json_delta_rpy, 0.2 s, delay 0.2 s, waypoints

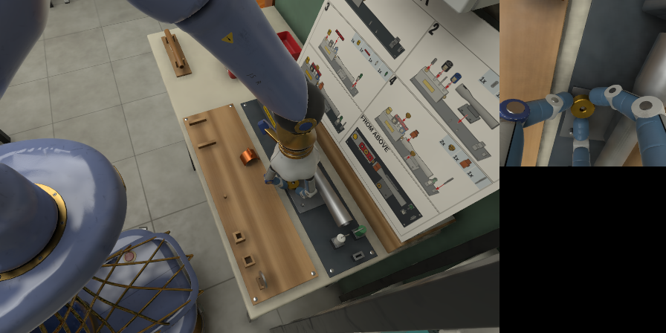R 529 -152 19, 11 -5 -99, 89 -44 12, 25, tips 0 -20 145, 21 5 145, -19 8 146. Base. Camera 278 -331 593, 29 40 -87, 82 -57 2

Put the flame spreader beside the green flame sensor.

{"arm": {"position": {"x": -9.1, "y": -5.5, "z": 23.1}, "grip": 0.01, "thumb": {"thumb_x": 0.0, "thumb_y": 11.2, "thumb_z": -5.0}, "index": {"index_x": -17.3, "index_y": -2.9, "index_z": -6.9}, "middle": {"middle_x": 18.0, "middle_y": -8.2, "middle_z": -9.6}}, "base": {"forward": -0.2, "left": 0.3, "turn_left": 0.0}}
